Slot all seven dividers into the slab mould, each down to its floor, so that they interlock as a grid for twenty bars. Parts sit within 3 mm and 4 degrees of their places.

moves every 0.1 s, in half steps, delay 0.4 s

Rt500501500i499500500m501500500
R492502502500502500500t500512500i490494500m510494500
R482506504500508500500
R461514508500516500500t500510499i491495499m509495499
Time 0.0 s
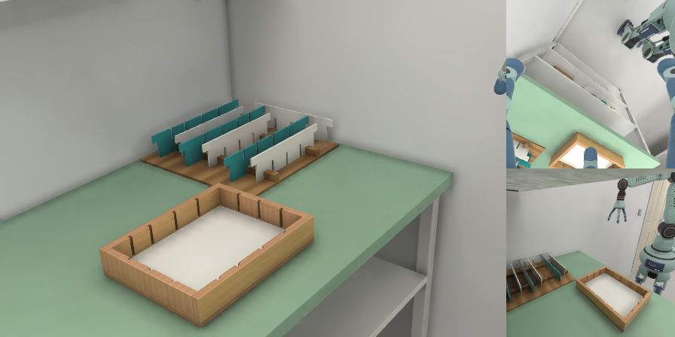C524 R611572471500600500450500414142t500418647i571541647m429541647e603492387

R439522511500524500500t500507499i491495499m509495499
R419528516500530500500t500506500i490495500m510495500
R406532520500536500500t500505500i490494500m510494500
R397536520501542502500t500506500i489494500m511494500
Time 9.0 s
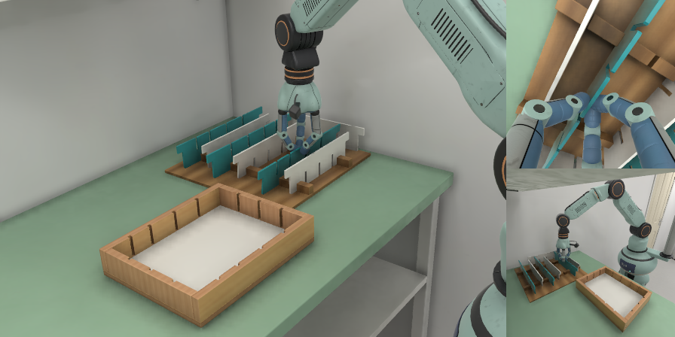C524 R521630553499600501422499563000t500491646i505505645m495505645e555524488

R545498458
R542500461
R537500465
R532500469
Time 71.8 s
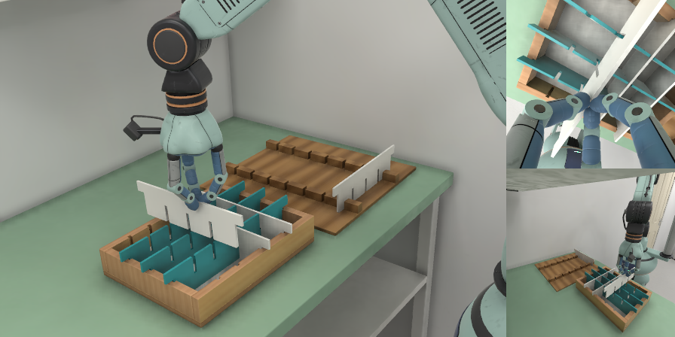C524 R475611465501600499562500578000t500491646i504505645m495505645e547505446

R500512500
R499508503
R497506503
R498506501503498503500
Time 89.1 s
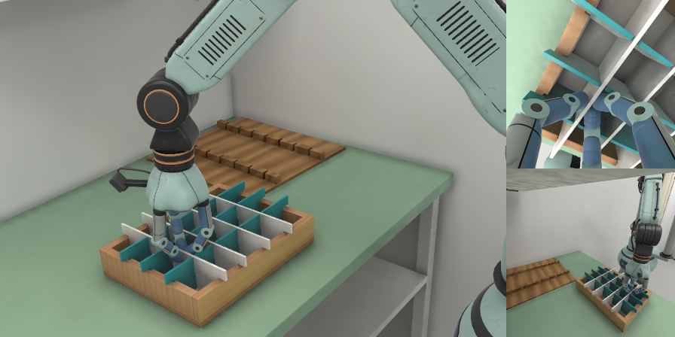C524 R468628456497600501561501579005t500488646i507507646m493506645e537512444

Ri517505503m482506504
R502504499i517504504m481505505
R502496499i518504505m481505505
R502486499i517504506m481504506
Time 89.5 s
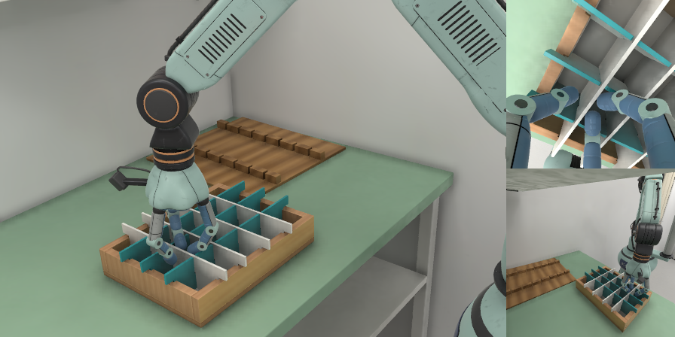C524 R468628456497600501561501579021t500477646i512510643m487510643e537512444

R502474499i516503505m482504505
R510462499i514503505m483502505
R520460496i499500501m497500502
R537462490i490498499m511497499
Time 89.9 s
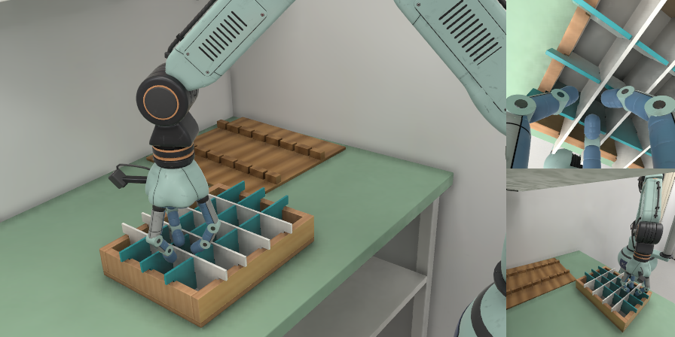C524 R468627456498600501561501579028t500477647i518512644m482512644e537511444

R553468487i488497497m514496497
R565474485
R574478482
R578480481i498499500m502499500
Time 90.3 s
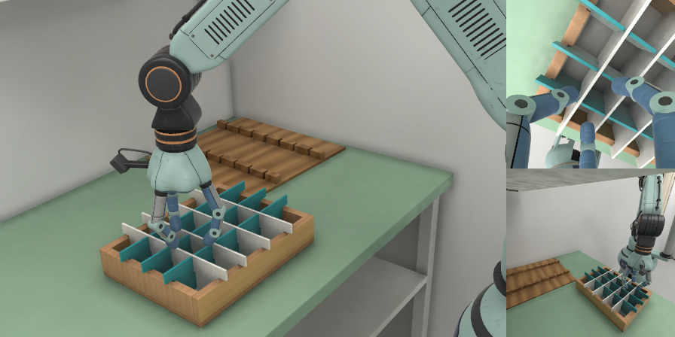C524 R471619455497600501561501579048t500477647i532515649m466515649e542508443

R578480481
R572482483m501500500
R563484486
R547488489
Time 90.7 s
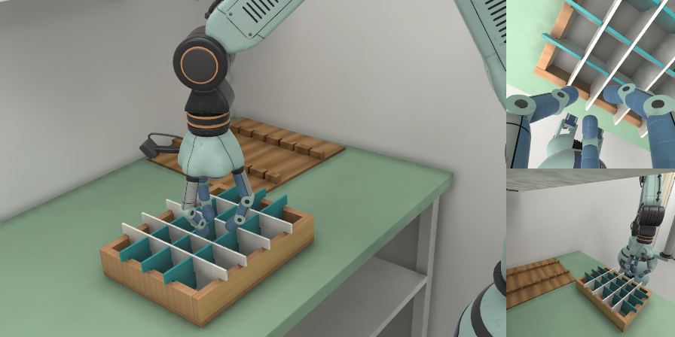C524 R484613452497600501561501579032t500477647i521512646m479512647e555500441

R531492492
R517496494
R506500498
hold
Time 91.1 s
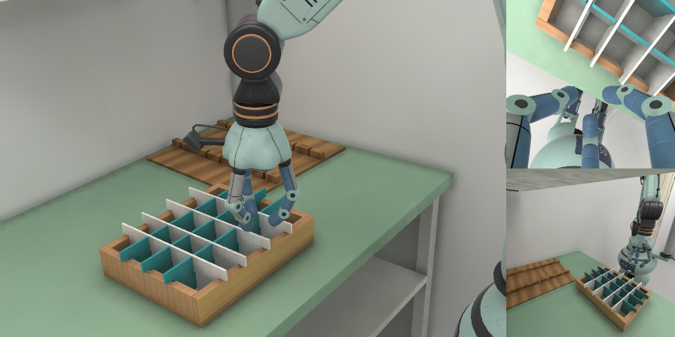C524 R500610448497600501561501579030t500477647i520511647m480511647e570494438

hold
hold
hold
hold
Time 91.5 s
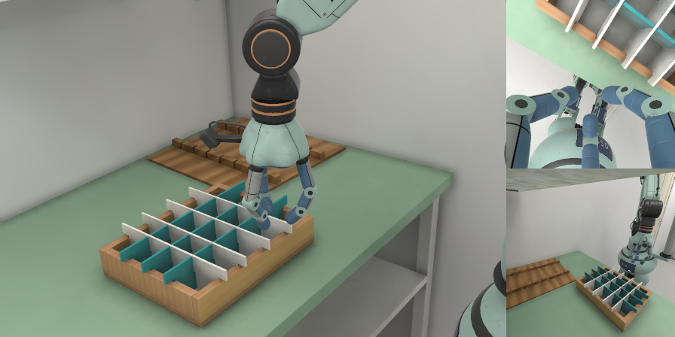C524 R505608447497600501561501579030t500477647i520511647m480511647e574493438

hold
hold
hold
hold
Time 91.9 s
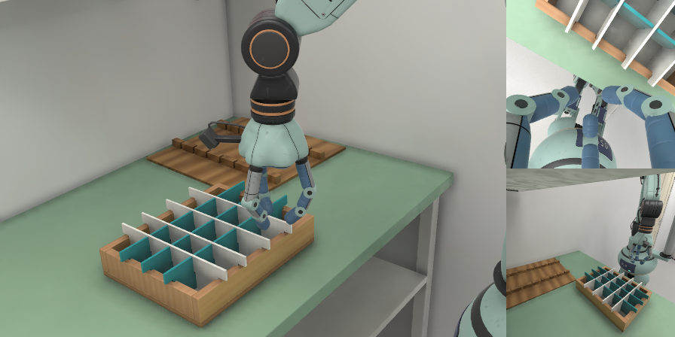C524 R505608447497600501561501579030t500477647i520511647m480511647e574493438

hold
hold
hold
hold
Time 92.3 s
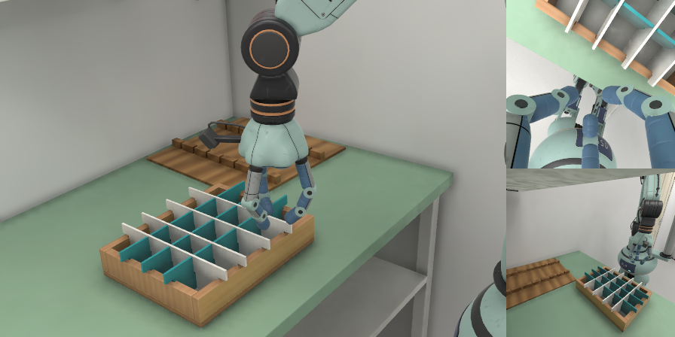C524 R505609447497600501561501579030t500477647i520511647m480511647e574493438

done
